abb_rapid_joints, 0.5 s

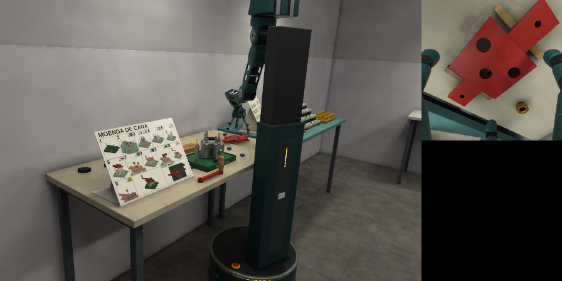R joints 15 18 70 -28 -113 -47, 417 -136 77, 5 -1 -100, 89 46 5, 148, tips 0 -83 153, 71 41 153, -72 41 152. Torso joints 839. Base. Camera -1242 1145 576, 81 -52 -27, -53 -85 4
MoveAbsJ [14.8,17.6,69.9,-27.6,-113.3,-47.0], vmax, fine, tool0;
g_MoveTo 147.8;
Set_thumb [0.0,-82.9,152.7];
Set_index [71.3,41.2,152.7];
Set_middle [-71.8,41.5,152.4];
Set_torso [838.6];
Set_base [0.0,0.0,0.0];

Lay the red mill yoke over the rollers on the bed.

MoveAbsJ [15.0,17.6,70.0,-27.7,-113.3,-47.1], vmax, fine, tool0;
g_MoveTo 147.3;
Set_thumb [0.0,-82.2,153.0];
Set_index [71.6,40.9,152.3];
Set_middle [-71.9,42.0,152.2];
Set_base [18.6,0.2,1.2];
